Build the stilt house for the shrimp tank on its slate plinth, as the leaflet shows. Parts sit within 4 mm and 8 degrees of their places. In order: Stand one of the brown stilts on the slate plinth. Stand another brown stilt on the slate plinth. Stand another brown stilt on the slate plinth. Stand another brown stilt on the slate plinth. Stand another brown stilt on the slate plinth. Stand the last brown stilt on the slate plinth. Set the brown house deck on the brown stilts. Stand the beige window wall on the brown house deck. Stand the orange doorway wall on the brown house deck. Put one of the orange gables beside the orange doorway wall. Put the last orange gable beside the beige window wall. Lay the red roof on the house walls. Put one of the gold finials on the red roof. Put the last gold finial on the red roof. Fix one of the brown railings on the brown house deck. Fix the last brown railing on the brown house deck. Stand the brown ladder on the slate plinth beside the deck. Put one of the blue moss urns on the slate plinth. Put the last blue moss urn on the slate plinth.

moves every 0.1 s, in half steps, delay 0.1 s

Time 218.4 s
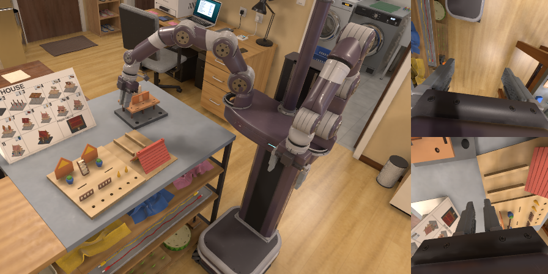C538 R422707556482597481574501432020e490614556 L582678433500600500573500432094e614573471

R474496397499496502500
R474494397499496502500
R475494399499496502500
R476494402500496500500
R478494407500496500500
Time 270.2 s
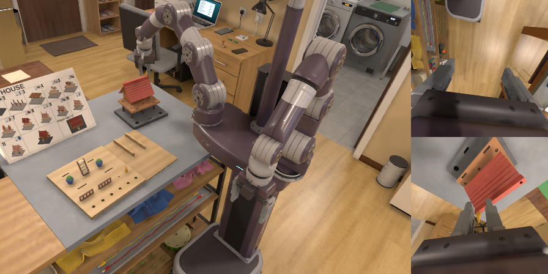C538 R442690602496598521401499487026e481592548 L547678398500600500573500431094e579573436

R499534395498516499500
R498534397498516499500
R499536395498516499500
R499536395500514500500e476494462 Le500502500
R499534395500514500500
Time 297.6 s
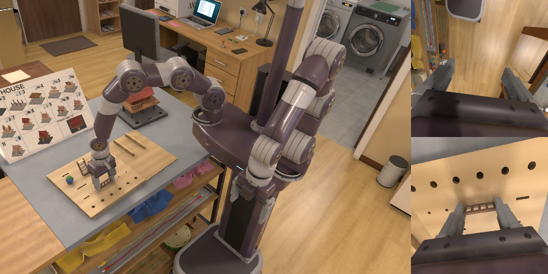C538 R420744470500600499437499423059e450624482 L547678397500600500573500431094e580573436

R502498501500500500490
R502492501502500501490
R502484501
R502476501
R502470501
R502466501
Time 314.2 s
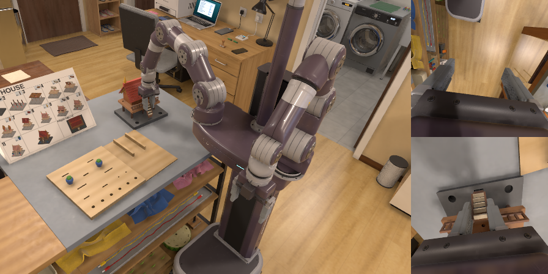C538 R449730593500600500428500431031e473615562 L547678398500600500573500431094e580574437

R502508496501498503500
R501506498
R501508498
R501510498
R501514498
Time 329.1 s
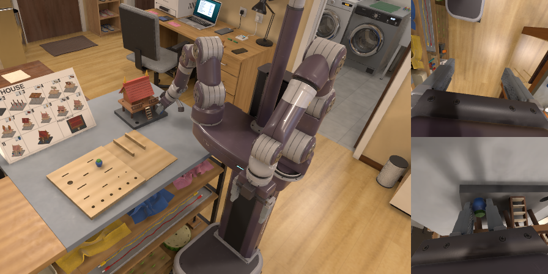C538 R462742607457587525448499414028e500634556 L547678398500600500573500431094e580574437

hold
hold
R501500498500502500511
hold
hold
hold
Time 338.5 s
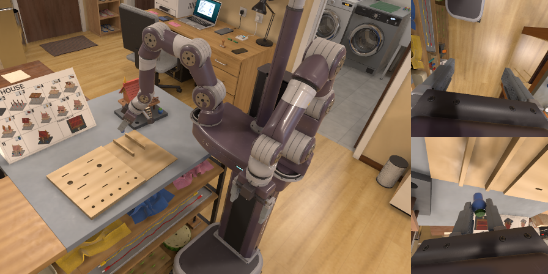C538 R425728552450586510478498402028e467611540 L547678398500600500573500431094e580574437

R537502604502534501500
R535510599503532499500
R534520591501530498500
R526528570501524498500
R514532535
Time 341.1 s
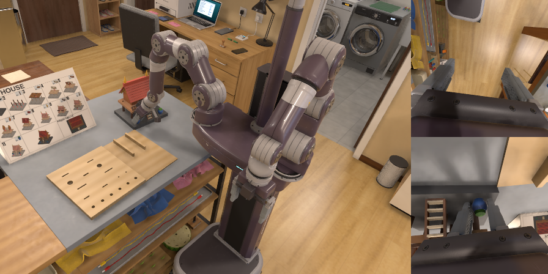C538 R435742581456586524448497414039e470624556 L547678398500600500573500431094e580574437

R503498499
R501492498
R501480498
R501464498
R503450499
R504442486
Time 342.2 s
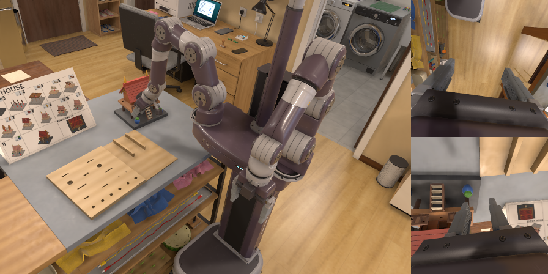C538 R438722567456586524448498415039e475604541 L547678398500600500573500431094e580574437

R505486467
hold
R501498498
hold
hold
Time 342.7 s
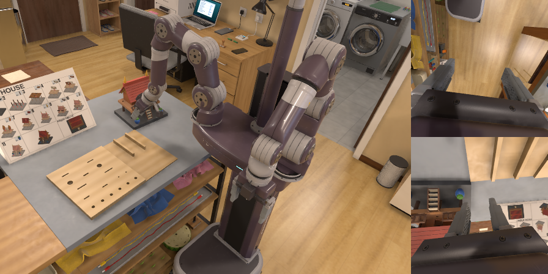C538 R438720561456586524448498415039e475602538 L547678398500600500573500431094e580574437

hold
hold
hold
hold
hold
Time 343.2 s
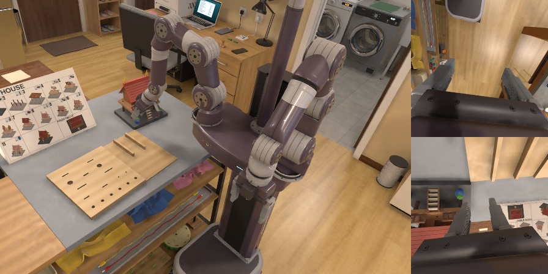C538 R438720561456587524448497414039e475602538 L547678398500600500573500431094e580574437

hold
hold
hold
hold
hold
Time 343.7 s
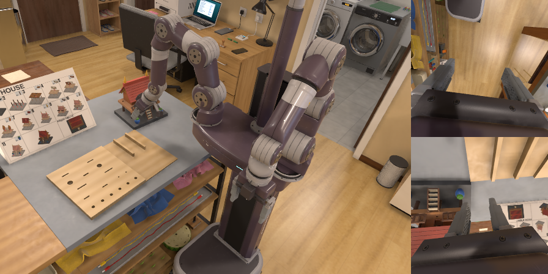C538 R438720561456587524448497414039e475602538 L547678398500600500573500431094e580574437

done
